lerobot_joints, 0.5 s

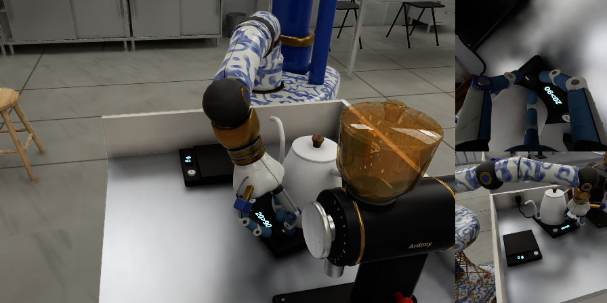R joints -22 71 -8 27 33 81 122, 650 327 56, -10 40 -91, -31 -88 -35, 33, tips 0 -25 146, 20 12 145, -21 14 146. Torso joints 471. Camera 1167 505 546, -74 -41 -53, -50 87 3
{"j1.pos": -22.1, "j2.pos": 71.4, "j3.pos": -8.4, "j4.pos": 26.8, "j5.pos": 32.7, "j6.pos": 81.3, "j7.pos": 121.6, "grip.pos": 23, "thumb_x.pos": 0.0, "thumb_y.pos": -24.6, "thumb_z.pos": 145.6, "index_x.pos": 19.7, "index_y.pos": 11.8, "index_z.pos": 145.3, "middle_x.pos": -21.1, "middle_y.pos": 14.1, "middle_z.pos": 146.3, "t1.pos": 471.3}

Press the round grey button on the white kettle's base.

{"j1.pos": -25.5, "j2.pos": 51.0, "j3.pos": -12.7, "j4.pos": 61.1, "j5.pos": 32.7, "j6.pos": 65.3, "j7.pos": 111.7, "grip.pos": 21, "thumb_x.pos": 0.0, "thumb_y.pos": -20.9, "thumb_z.pos": 146.5, "index_x.pos": 19.4, "index_y.pos": 11.5, "index_z.pos": 146.3, "middle_x.pos": -20.5, "middle_y.pos": 11.6, "middle_z.pos": 146.1, "t1.pos": 471.4}
